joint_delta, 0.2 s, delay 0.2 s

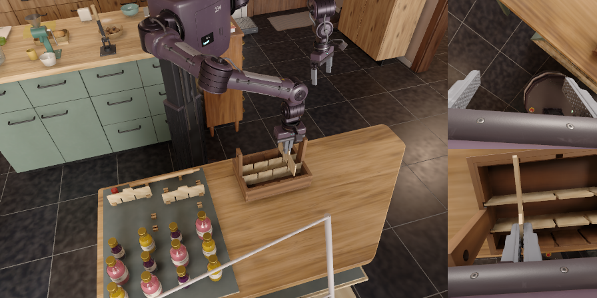R joints 86 9 -112 67 -67 4 5, 535 -41 149, 0 0 -100, -58 -81 0, 3. L joints 116 65 -123 112 -70 -1 -47, 474 314 282, 17 -1 -99, -3 -100 0, 110. Torso joints 891. Base. Camera 947 -859 1070, -48 52 -71, 77 64 -5

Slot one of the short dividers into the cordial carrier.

R498495494514505468519497 L500500500500500500500500 B500500500
